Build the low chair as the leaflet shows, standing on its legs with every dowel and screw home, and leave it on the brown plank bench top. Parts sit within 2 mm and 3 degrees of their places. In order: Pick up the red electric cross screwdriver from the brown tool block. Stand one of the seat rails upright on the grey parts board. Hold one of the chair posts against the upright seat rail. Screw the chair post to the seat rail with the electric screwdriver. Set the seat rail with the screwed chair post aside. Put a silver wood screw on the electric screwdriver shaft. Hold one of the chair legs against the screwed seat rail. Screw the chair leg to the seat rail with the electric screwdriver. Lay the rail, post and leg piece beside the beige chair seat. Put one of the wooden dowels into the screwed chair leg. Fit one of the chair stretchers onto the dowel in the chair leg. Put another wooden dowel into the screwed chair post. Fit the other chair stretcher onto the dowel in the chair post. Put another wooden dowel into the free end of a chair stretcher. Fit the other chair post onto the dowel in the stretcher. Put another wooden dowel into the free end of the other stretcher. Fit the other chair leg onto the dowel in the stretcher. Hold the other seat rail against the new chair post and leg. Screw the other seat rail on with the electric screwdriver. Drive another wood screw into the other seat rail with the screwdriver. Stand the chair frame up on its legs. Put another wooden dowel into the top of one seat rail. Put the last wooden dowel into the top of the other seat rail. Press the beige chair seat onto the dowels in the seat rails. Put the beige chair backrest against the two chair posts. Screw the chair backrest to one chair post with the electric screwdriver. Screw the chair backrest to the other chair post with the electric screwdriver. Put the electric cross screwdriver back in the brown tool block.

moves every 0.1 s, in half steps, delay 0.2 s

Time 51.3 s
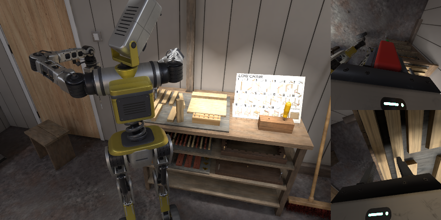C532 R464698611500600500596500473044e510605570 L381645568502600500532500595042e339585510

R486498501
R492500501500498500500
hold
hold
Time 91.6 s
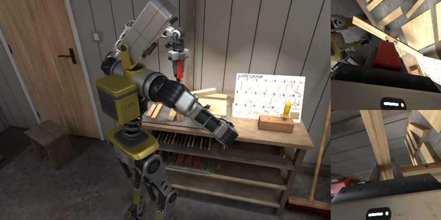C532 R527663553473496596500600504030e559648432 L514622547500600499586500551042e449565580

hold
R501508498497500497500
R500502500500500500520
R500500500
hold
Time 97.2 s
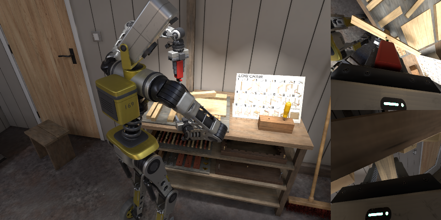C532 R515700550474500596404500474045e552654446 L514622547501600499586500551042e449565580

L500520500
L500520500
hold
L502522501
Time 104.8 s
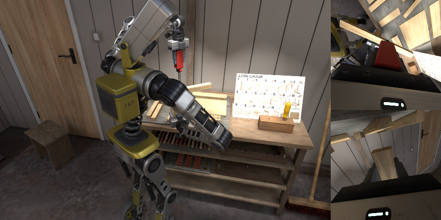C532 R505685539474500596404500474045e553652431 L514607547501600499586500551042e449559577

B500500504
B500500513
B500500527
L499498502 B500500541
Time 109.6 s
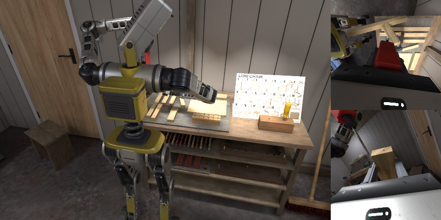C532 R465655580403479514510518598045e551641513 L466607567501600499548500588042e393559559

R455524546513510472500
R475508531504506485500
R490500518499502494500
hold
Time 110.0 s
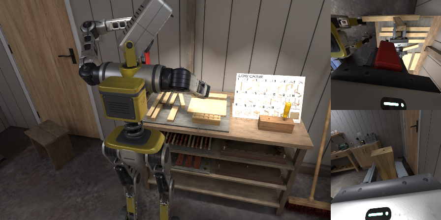C532 R455661591402499521521501598045e544638520 L465607567501600499548500588042e393559559

R500500500500500500500
hold
hold
hold
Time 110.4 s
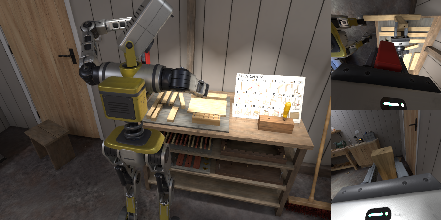C532 R454661592402500521521500598045e543638521 L465607567501600499548500588042e393559559

R501504498499500494500
R501512498499500486500e512476510
R501520498496500473500
R503526500494500467500
R504528501496500476500
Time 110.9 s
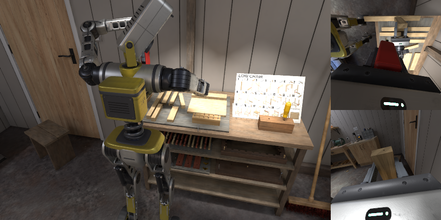C532 R454663591403509521521500598045e546633523 L465607567501600499548500588042e393559559

R503526500
R498520499
R498512499
R500506500
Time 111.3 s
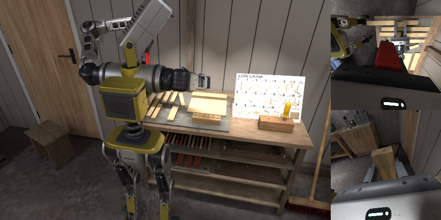C532 R455669591405523521521499598045e546630525 L465607567501600499548500588042e393559558

R501504498
R501502498501500498500
hold
R500498500500500500500
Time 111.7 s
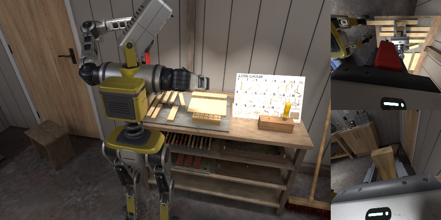C532 R455670591405523521522500598045e545631525 L465607567501600499548500588042e393559559

hold
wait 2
R500500500500500500514
hold
hold
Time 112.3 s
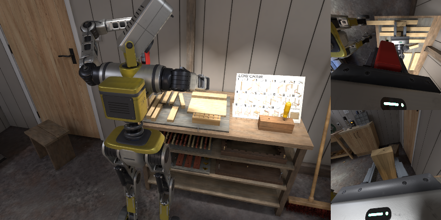C532 R455670592405523521522500598054e545631525 L465607567501600499548500588042e393559558

hold
R501500498
R514498496501500498500
R529496493
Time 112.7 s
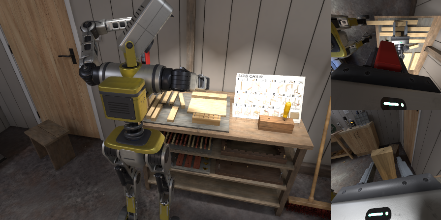C532 R455670591405523521521500598059e545631525 L465607567501600499548500588042e393559559

R546490488
R561486485501498498500
R573492474506490492500
R581502458514482483500
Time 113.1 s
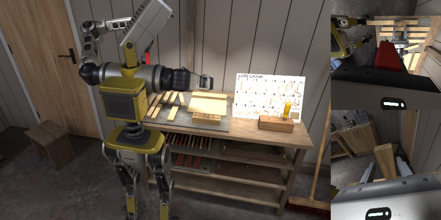C532 R465668589405524521521498598059e553629521 L465607567501600499548500588042e393559559

R585516440523470472500e553458473
R588528427530460463500e550450474
R587538421531454458500e543450476
R587542421531452456500e537452476
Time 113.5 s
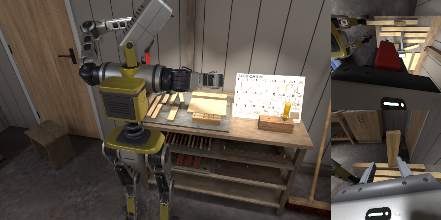C532 R483671577409540507499480598059e564620515 L466607567501600499548500588042e393559559

R585544424531452456500e533456475
R582544428530454457485e530460473
R572538440523460465500e523470475
R555530455520468472474e515474484
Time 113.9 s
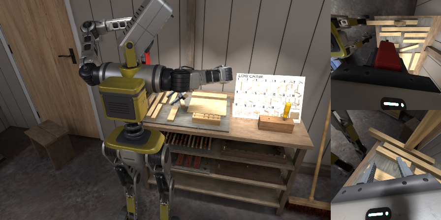C532 R502681560427568491457466584044e572611508 L465607567501600499548500588042e393559559

R545526464516474477500e513482484
R542522467513476477500e510486488
R554528459517470473500e513478484
R570536449522462466500e517480473
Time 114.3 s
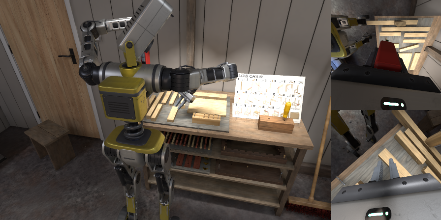C532 R513687551444582487434466567018e576606504 L465607567501600499548500588042e393559559

R582542440524456461500e518478468
R587548437525452456500e520490460
R584546444525452456500e522512448
R578540452523456459500e519516448
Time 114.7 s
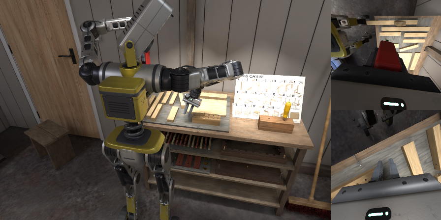C532 R530696539475596490409480536018e580602496 L465607567501600499548500588042e393559558

R558532467517468470500e511514465
R534522481510480482500e506514477
R516512493505490491500
hold
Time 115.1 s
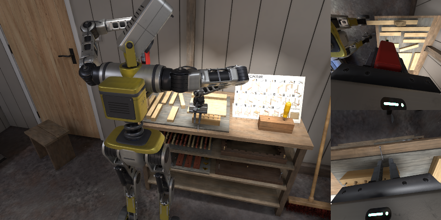C532 R543703531498600500401498510018e583606488 L466607567501600499548500588042e393559558

hold
R500500500
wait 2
R500508500498502499500
R500514500498504499500
R500518500500506500500
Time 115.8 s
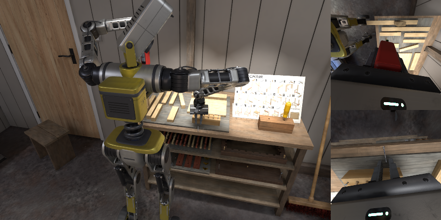C532 R544704531500600500400500509018e583606488 L465607567501600499548500588042e393559558

R498520499500506500500
R500518500
R500514500
R500512500
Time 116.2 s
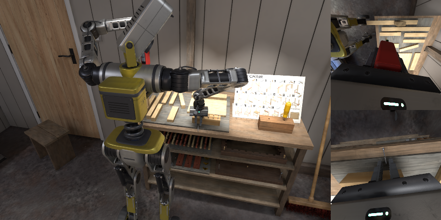C532 R543708531500600500401500513018e582609490 L466607567501600499548500588042e393559558

R500510500
hold
hold
hold
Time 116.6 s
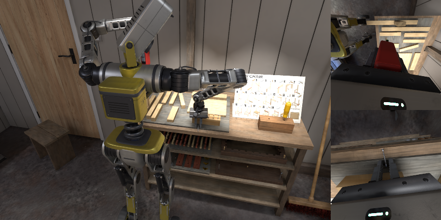C532 R543710531500600500401500513018e582609490 L465607567501600499548500588042e393559558

R501502498500500500482
hold
R501502498
hold
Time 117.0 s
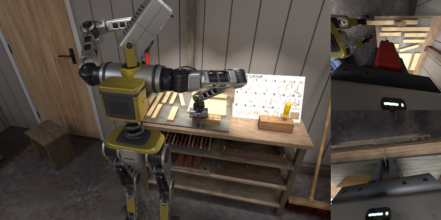C532 R543710531500600500401500513003e582609490 L465607567501600499548500588042e393559558

hold
hold
R500492500
R500482500
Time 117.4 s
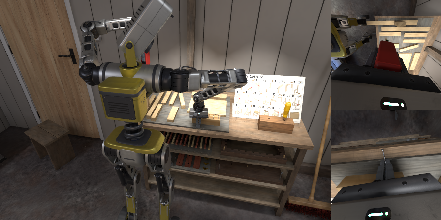C532 R544710531500600499401500513003e582609490 L465607567501600499548500588042e393559558

R500472500
R497464500499502502500
R488456506494510511500
R479450514486520520500
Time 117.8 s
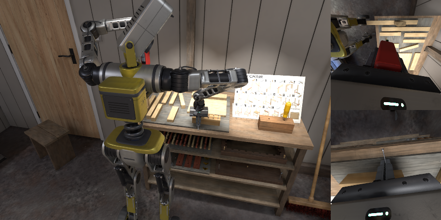C532 R543706530500600500401500513003e583607488 L465607567501600499548500588042e393559558

R465454523478532534500
R451460532471540546500
R443466539468544552500
R443470541468546552500
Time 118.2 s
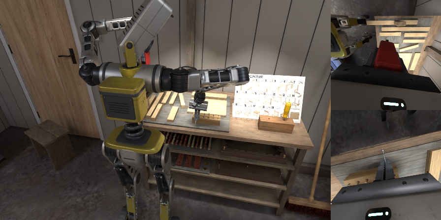C532 R538695534480597489407484533003e582605490 L465607567501600499548500588042e393559558

R443472544470546553500
R443472544470546553500
R445472543468548552500
R446474544470548550500
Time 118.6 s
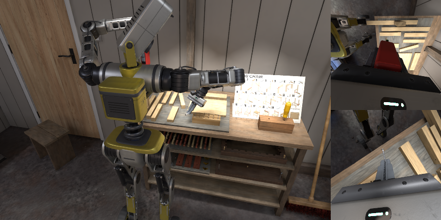C532 R525689544439577482435464567003e579612495 L465607567501600499548500588042e393559558

R448474545470548550500
R452476546468548552500e483542505 L500500500
R455478543468548552500 L507508501
R456480541470546550500 L516518503500502497500
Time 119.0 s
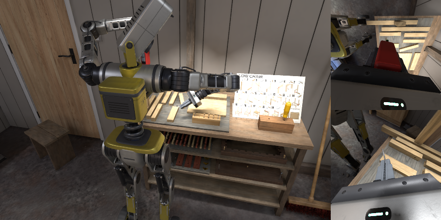C532 R512682555408539498485469594003e576621497 L466607567501600499548500588042e393559559

R461486538471546548500 L532534505499510489500
R468494533475544544500 L545550505496518479500
R480506522482530532500 L556562507494526469500
R488514511488518518500 L561568508493532464500
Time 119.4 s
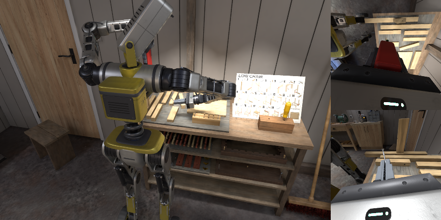C532 R505679563403510522521490597003e572632494 L471613567507600498552498585042e395564562

R495510503 L556564507494528467500
R498502499499502502500 L549554506495520475500
L536538506499512486500
L522524502499506494500
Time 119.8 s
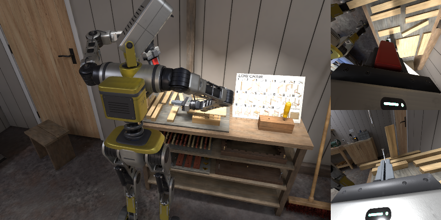C532 R502681565406500533533500594003e570636492 L483628569529595489567488573042e396578567

R500500500 L510510500
hold
hold
hold
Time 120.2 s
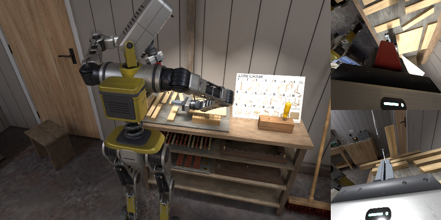C532 R502681565406500533533500594003e570636492 L487633570533594487569485570042e398580568

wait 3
L500496500
hold
L500496500
hold
hold
L502506501501500498500
